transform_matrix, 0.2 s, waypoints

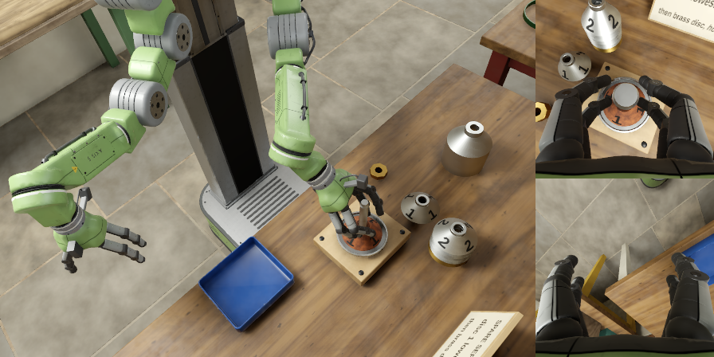R 299 -556 158, 0 0 -100, 59 81 0, 126, tips 18 -74 147, 18 74 147, -18 74 147, -18 -74 147. L 616 -92 104, 59 25 -77, 38 -92 -1, 38, tips 19 27 147, 18 -27 146, -18 -27 146, -18 27 147. Base. Camera 889 -472 943, -50 29 -81, 66 74 -14
right matrix: -0.809 0.588 -0.003 0.299 0.588 0.809 0.002 -0.556 0.003 0.000 -1.000 0.158; gripper: 0.126; thumb: 0.018 -0.074 0.147; index: 0.018 0.074 0.147; middle: -0.018 0.074 0.147; ring: -0.018 -0.074 0.147
left matrix: 0.709 0.385 0.591 0.616 0.291 -0.923 0.251 -0.092 0.642 -0.006 -0.767 0.104; gripper: 0.038; thumb: 0.019 0.027 0.147; index: 0.018 -0.027 0.146; middle: -0.018 -0.027 0.146; ring: -0.018 0.027 0.147
base: 0.000 0.000 0.000

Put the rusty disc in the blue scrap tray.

right matrix: -0.818 0.576 -0.008 0.299 0.576 0.818 0.001 -0.556 0.007 -0.004 -1.000 0.158
left matrix: 0.708 0.381 0.594 0.616 0.291 -0.925 0.246 -0.093 0.643 -0.001 -0.766 0.092; index: 0.018 -0.026 0.147
